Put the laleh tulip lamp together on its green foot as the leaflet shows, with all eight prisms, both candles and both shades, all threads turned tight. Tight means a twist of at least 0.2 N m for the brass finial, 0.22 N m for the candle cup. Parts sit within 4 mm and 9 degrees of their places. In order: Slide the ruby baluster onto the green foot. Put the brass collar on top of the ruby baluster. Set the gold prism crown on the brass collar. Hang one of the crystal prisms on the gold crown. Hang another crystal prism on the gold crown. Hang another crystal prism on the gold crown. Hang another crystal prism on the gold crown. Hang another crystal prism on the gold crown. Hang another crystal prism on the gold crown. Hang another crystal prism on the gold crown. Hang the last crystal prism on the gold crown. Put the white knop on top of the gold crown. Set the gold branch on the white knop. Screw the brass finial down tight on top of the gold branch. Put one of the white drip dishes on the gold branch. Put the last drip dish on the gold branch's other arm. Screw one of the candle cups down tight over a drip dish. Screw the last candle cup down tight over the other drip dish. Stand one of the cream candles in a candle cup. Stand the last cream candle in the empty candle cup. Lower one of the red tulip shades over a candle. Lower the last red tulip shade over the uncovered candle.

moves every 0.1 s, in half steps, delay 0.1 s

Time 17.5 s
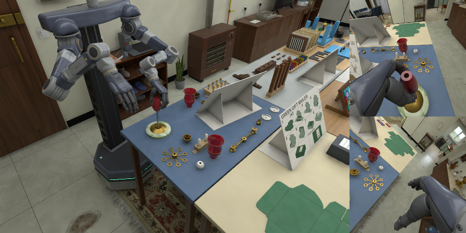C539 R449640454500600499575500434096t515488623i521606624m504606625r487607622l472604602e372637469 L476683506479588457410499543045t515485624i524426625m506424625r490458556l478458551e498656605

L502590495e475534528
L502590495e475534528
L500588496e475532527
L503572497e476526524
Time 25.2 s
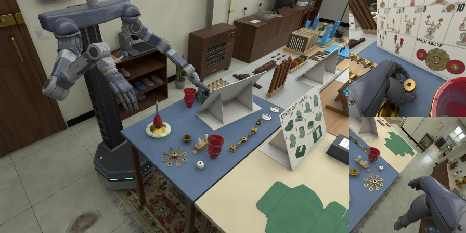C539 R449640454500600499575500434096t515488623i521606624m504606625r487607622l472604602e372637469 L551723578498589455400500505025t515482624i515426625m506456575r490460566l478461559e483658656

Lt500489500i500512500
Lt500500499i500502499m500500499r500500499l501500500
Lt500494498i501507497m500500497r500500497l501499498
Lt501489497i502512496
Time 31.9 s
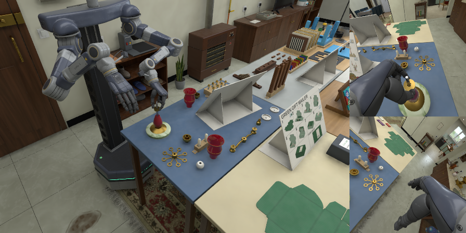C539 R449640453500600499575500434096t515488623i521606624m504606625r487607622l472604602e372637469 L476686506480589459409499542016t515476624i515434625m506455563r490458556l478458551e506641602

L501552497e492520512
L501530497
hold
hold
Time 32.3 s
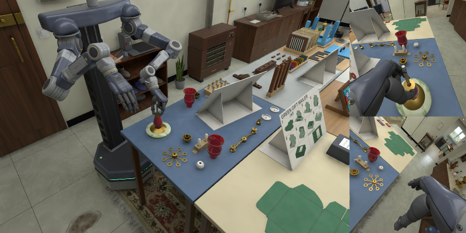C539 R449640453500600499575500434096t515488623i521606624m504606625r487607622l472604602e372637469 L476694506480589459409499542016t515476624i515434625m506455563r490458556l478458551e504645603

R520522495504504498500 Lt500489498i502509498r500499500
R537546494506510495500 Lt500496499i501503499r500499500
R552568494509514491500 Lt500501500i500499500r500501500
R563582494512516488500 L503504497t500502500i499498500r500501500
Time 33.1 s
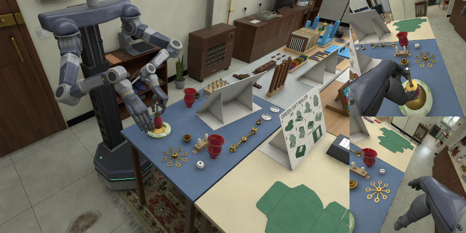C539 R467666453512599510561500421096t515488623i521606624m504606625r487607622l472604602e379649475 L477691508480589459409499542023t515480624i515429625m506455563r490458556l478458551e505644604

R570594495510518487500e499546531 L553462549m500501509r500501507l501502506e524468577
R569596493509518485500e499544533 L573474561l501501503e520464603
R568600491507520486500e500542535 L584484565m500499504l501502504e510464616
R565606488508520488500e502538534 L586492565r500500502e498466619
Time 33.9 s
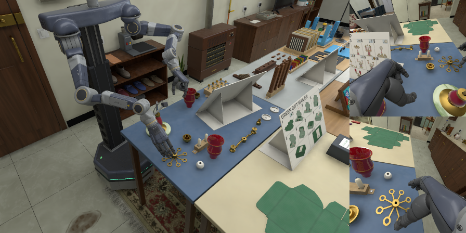C539 R494705453535592515537501407096t515488623i521606624m504606625r487607622l472604602e395659488 L509680535480589459409499542029t515484624i514423625m506456574r490459565l479461559e509631638

R503564477 L589498566e465446603
R494542476502506504500 L590498565e462444596
R489534476 L590498565501500502500
L593496566
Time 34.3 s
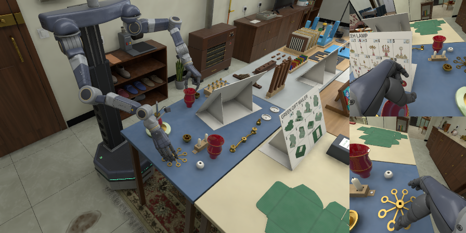C539 R497711453538591514534500406096t515488623i521606624m504606625r487607622l472604602e398660490 L528679551480589460409499542029t515484624i514423625m506456574r490459566l479461559e506621652

L593496566
L590496565e458470567
L576496553e458484563
L557498538e460494557
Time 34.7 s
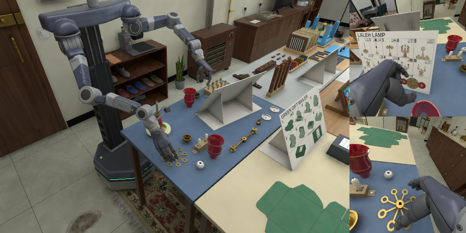C539 R497711453539591514534500406096t515488623i521606624m504606625r487607622l472604602e398661490 L547678565479589460409498542029t515484624i514423625m506456574r490459566l479461559e503615658

L532500518e464490551
L514502502e467484548
Le468476547
hold
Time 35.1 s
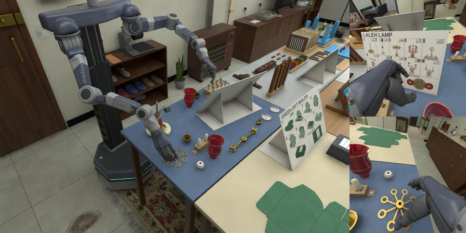C539 R497711453539591514534500406096t515488623i521606624m504606625r487607622l472604602e398660491 L551677569479589460409498542029t515484624i514423625m506456574r490459566l479461559e501617659

L505502498
hold
Ri499500500m500493500r500499500
Ri497500500m500467494r500480501l501492504
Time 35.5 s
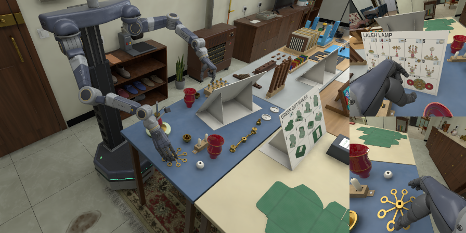C539 R496711452538591514533500406096t515488623i521606624m504606625r487607622l472604602e398661490 L551677569480589460409498542029t515484624i514423625m506456574r490459566l479461559e502617659

Ri495500500m501444473r501448487l503463506
Ri495500500m502449457r502437457l507439486
Rm502471460r502457447l506445457
Rm501491478r502485460l504473453
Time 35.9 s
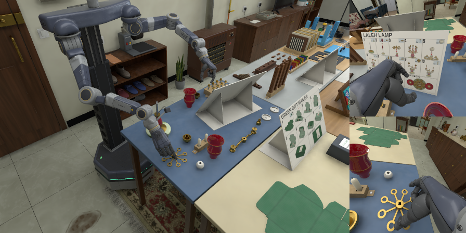C539 R496711452538591514533500406073t515488623i516605624m505547592r489545595l476552601e398661490 L551677569480589460409498542029t515484624i514423625m506456574r490459566l479461559e502617659

Rm501497491r501499486l501496471
Rm500500494r500500498l500501493
Rr500500497l501501497
Rr500500498l500500498
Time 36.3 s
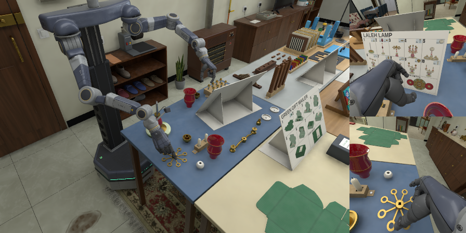C539 R496711452538591514534500406072t515488623i515605624m506543575r490540569l479539562e398661490 L551677569480589460409498542029t515484624i514423625m506456574r490459566l479461559e502617659

Rt500503501i500492502r500500497
R493534479t500511502i500483502
R493538479t500511501i500484501
R493540479t500513500i500489500
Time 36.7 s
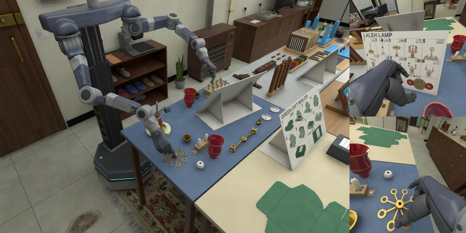C539 R497711452538591514534500406059t515494625i515593626m506544574r490540566l479539559e398661490 L551677569480589460409498542029t515484624i514423625m506456574r490459566l479461559e502617659

R493542479503504507500t500510500i500490500
R492546477t500511500i500488500
R492552477501504508500t500513500i500489500
R492558477t500511500i500495500
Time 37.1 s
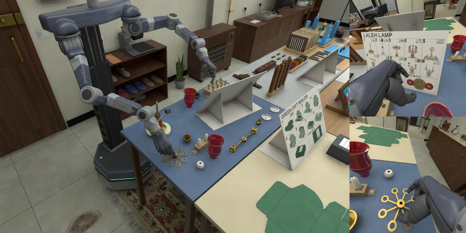C539 R497714453538591514534500406038t515508625i515579626m506544574r490540566l479539559e399661491 L551677569480589460409498542029t515484624i514423625m506456574r490459566l479461559e502617659

R491566475t500510500i500497500
R490576474502506510500t500506499i501490498m500500499r500501499
R490582472503508512500t500499500i500498500m500500501r500501500
R486572469t500504499i500495499m500500501
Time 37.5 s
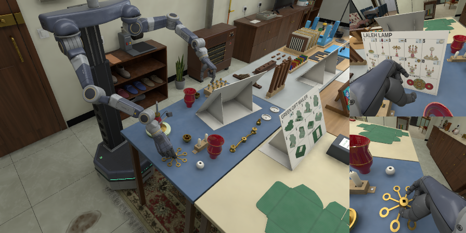C539 R499719454538591514534500406023t515519624i516571625m506544573r490540566l479539559e402661493 L551677569480589460409498542029t515484624i514423625m506456574r490459566l479461559e502617659

Rt500501500i499504501m500500501
hold
R473552464
Rt500502500i500497500
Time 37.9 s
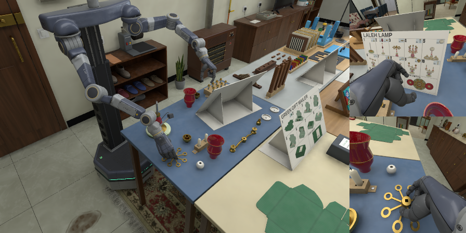C539 R500721454538591514533500406023t515520624i515573626m506544574r490541566l479539559e405660494 L551677569480589460409498542029t515484624i514423625m506456574r490459566l479461559e502617659

Rt500511500i501487500
R474552466t500511500
Rt500511500i501487500
Rt500501500i500496499
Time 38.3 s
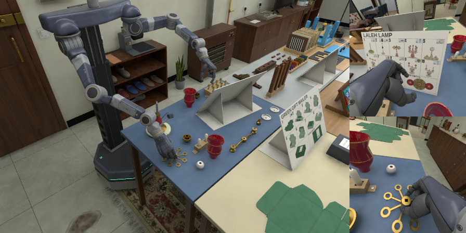C539 R500721454538591514533500406013t515526625i516565626m506544574r490541566l479539559e405660494 L551677569480589460409498542029t515484624i514423625m506456574r490459566l479461559e502617659

Rt500506498i501491497m500500498r500500499l500500499
Rt500512496i501485494m500500497r500500497l501500497
Rt501516495i502484494
R476550467t501517495i503484495m500500497r500500497l501501497
R476548467i503485495m500500497r500500497l501501497
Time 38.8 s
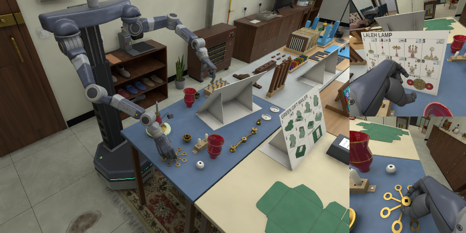C539 R500722454538591514533500406012t515526624i515563625m506544572r490541564l479539557e405660494 L551677569480589460409498542029t515484624i514423625m506456574r490459566l479461559e502617659

R476542467i502484495m500500497
R481518471502504510500m500500497r500500497l500500498
R484490479501500508500t501516496m500500497r500500497l500500498e434520484
R484456494502498505500e423522480
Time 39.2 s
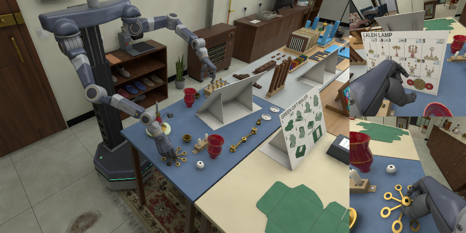C539 R500719454538591514534500406012t515527624i515563626m506544569r490541560l479540554e404660493 L551677569480589460409498542029t515484624i514423625m506456574r490459566l479461559e502617659

R484428514503494503500m500500497r500501497l500501498e419526481
R484416527502490504500e424526486
R486408537501488502500m500500497e434518490
R485404546502488499500e443514490
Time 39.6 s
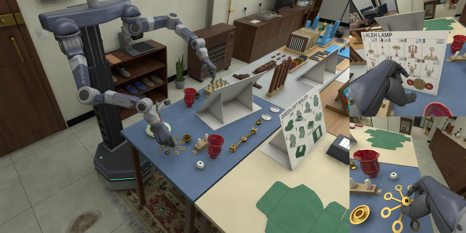C539 R497701459537592516539500408012t515527624i515563626m506544565r490541557l479541552e396661489 L551677569480589460409498542029t515484624i514423625m506456574r490459566l479461559e502617659

R484404549502486499500m500501498r499501499l500501499e451510489
R482408548500486500500e460506489
R479412551500488500500e466502489
R475418557502490499500e474500490
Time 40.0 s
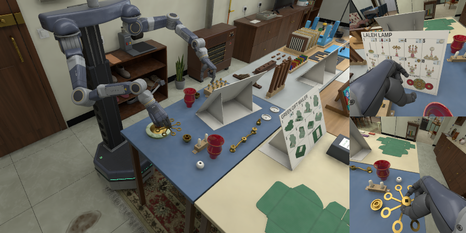C539 R492680471536591519547500412012t515527624i515563626m507545563r490542556l478542551e391660486 L551677569480589460409498542029t515484624i514423625m506456574r490459566l479461559e502617659

R472428565503488501500e479500492
R468442576501488502500e481504497
R465458584501488502500e482510504
R462482587503488501500e481520511
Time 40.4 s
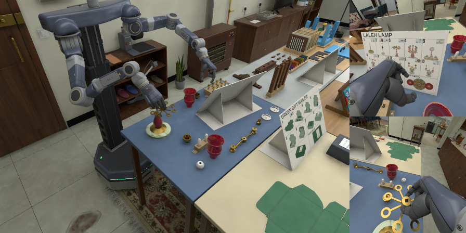C539 R484664486534591521554500416013t515527624i515563626m507545563r490542556l478542551e389659485 L551677569480589460409498542029t515484624i514423625m506456574r490459566l479461559e502617659

R462504583503490501500e477528517
R474520560502492499500e476528520
R489526534502494499500
R499520513
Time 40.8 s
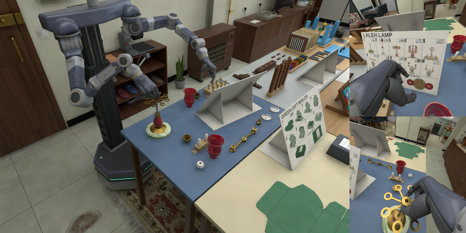C539 R476663503533591524559500419013t515527624i515563626m507545563r490542556l478542551e386663488 L551677569480589460409498542029t515484624i514423625m506456574r490459566l479461559e502617659

hold
hold
R504502498
hold
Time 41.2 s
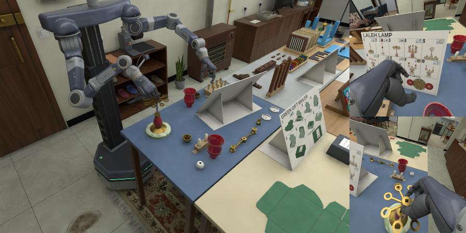C539 R475665505533591525560500420013t515527624i515563626m507545563r490542556l478542551e385665489 L551677569480589460409498542029t515484624i514423625m506456574r490459566l479461559e502617659

hold
R505502496
R506506493
hold
hold
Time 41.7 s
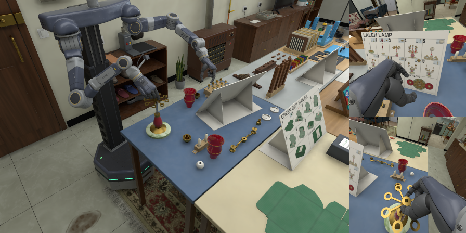C539 R476666505533591525560500420013t515527624i515563626m507545563r490542556l478542551e385665489 L551677569480589460409498542029t515484624i514423625m506456574r490459566l479461559e502617659

hold
R504502498
R504506500
R506508499501500502500
R506508499
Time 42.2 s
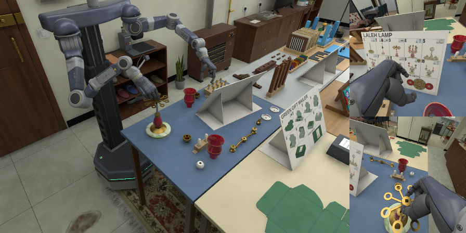C539 R476666505533591525560500420013t515527624i515563626m507545563r490542556l478542551e384665490 L551677569480589460409498542029t515484624i514423625m506456574r490459566l479461559e502617659

R504508500
R504510500
R504512498
R503512497
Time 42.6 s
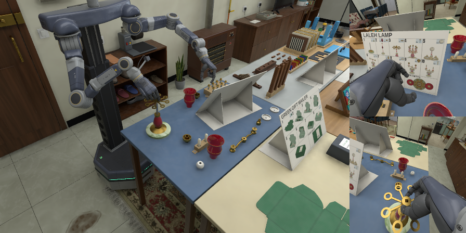C539 R476668506532591525560501420013t515527624i515563626m507545563r490542556l478542551e385666490 L551677569480589460409498542029t515484624i514423625m506456574r490459566l479461559e502617659

R503512497
R505512496
R505514496
R504514498
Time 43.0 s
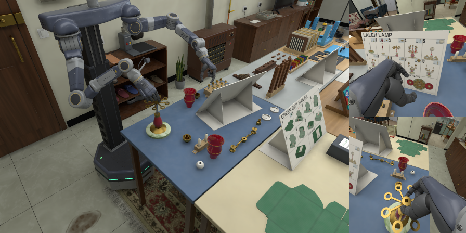C539 R476670506532591525560501420013t514527624i515563626m507545563r490542556l478542551e383667491 L551677569480589460409498542029t515484624i514423625m506456574r490459566l479461559e502617659

R504512498
R503512497
R503514497
R503514497
